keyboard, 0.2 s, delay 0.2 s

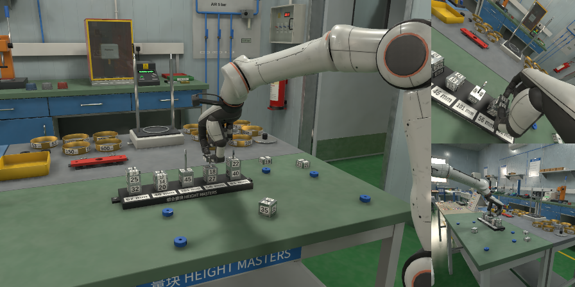R -10 353 999, -1 100 0, -38 0 93, 15, tips 24 42 155, 24 93 156, 9 64 90, -14 60 80, -31 59 73. Base. Camera 1219, 0 29 96, 100 -1 0

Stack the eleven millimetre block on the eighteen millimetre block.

> f5 x15 middle 0 1 -1 ring 0 1 -1 little -1 0 -1
